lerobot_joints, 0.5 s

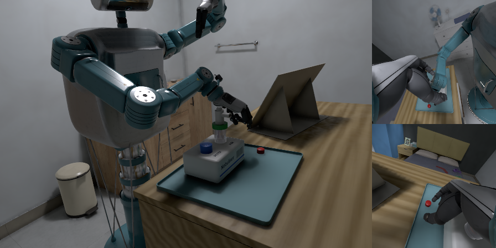R joints 65 3 -80 96 19 -86 110, 480 115 112, 10 42 -90, 97 -26 -1, 24, tips 15 20 124, 15 74 125, 6 44 74. L joints 131 58 -85 119 136 -73 7, 311 134 436, -24 -11 -97, -40 92 0, 41, tips 15 -8 125, 15 -86 126, 6 -43 74. Torso joints 322. Base. Camera 783 -711 406, -53 79 -31, 84 53 -8
{"right_j1.pos": 65.4, "right_j2.pos": 2.8, "right_j3.pos": -80.4, "right_j4.pos": 96.3, "right_j5.pos": 18.6, "right_j6.pos": -86.1, "right_j7.pos": 109.6, "right_grip.pos": 25, "right_thumb_x.pos": 14.8, "right_thumb_y.pos": 19.6, "right_thumb_z.pos": 124.0, "right_index_x.pos": 15.0, "right_index_y.pos": 74.5, "right_index_z.pos": 125.5, "right_middle_x.pos": 6.2, "right_middle_y.pos": 43.6, "right_middle_z.pos": 73.7, "left_j1.pos": 131.4, "left_j2.pos": 58.5, "left_j3.pos": -84.6, "left_j4.pos": 118.6, "left_j5.pos": 136.5, "left_j6.pos": -72.7, "left_j7.pos": 6.5, "left_grip.pos": 43, "left_thumb_x.pos": 15.5, "left_thumb_y.pos": -8.1, "left_thumb_z.pos": 124.6, "left_index_x.pos": 14.8, "left_index_y.pos": -85.5, "left_index_z.pos": 125.6, "left_middle_x.pos": 6.5, "left_middle_y.pos": -43.5, "left_middle_z.pos": 74.0, "t1.pos": 322.5, "forward.pos": 0.0, "left.pos": 0.0, "turn_left.pos": 0.0}

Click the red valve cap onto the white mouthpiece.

{"right_j1.pos": 60.7, "right_j2.pos": -1.3, "right_j3.pos": -81.0, "right_j4.pos": 82.5, "right_j5.pos": 7.9, "right_j6.pos": -85.1, "right_j7.pos": 124.6, "right_grip.pos": 26, "right_thumb_x.pos": 14.7, "right_thumb_y.pos": 19.7, "right_thumb_z.pos": 124.0, "right_index_x.pos": 15.0, "right_index_y.pos": 75.0, "right_index_z.pos": 125.5, "right_middle_x.pos": 6.7, "right_middle_y.pos": 43.5, "right_middle_z.pos": 73.6, "left_j1.pos": 131.4, "left_j2.pos": 58.5, "left_j3.pos": -84.7, "left_j4.pos": 118.6, "left_j5.pos": 136.4, "left_j6.pos": -72.7, "left_j7.pos": 6.5, "left_grip.pos": 43, "left_thumb_x.pos": 15.7, "left_thumb_y.pos": -7.8, "left_thumb_z.pos": 124.6, "left_index_x.pos": 14.8, "left_index_y.pos": -85.7, "left_index_z.pos": 125.6, "left_middle_x.pos": 6.5, "left_middle_y.pos": -43.5, "left_middle_z.pos": 74.1, "t1.pos": 322.5, "forward.pos": 0.0, "left.pos": 0.1, "turn_left.pos": 0.0}
